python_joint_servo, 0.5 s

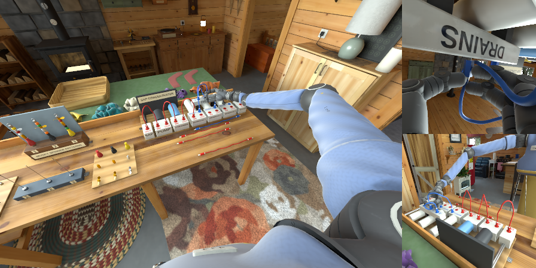R joints 77 44 -113 59 22 25 -3, 1111 -341 148, 71 67 -22, -70 71 -10, 2, tips 0 -16 159, 15 13 160, -15 4 160. Torso joints 758. Base. Head -16 46. Camera 117 -14 763, 67 -20 -71, -28 -96 0
arm.servo_j([1.339, 0.771, -1.971, 1.024, 0.389, 0.443, -0.054])
arm.gripper.move(0.002)
arm.move_thumb(0.000, -0.016, 0.159)
arm.move_index(0.015, 0.013, 0.160)
arm.move_middle(-0.015, 0.004, 0.160)
torso.move(0.758)
base.move(0.000, 0.000, 0.000)
head.move(-0.279, 0.801)

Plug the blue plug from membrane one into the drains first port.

arm.servo_j([1.301, 0.751, -1.948, 0.976, 0.394, 0.472, -0.020])
arm.gripper.move(0.000)
arm.move_thumb(0.000, 0.003, 0.147)
arm.move_index(0.015, -0.003, 0.152)
arm.move_middle(-0.015, -0.010, 0.151)
torso.move(0.757)
